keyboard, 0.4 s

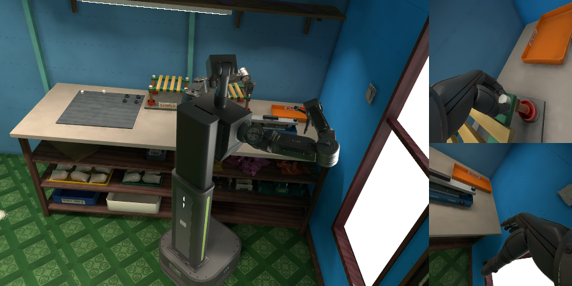R 578 908 1409, 0 100 0, 66 0 75, 81, tips 13 -10 103, 18 89 104, 3 90 105, -11 90 102, -24 88 86. L 319 1023 1964, 0 100 0, -53 0 -85, 16, tips 12 -25 104, 18 -53 105, 3 -52 105, -10 -47 102, -23 -49 92. Base. Camera 1184, 5 59 80, 100 -8 0

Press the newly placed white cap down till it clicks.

L> r2 z3 thumb 0 8 1 index 0 -6 1 middle -1 -4 1 ring 0 -3 0 little 0 -2 0
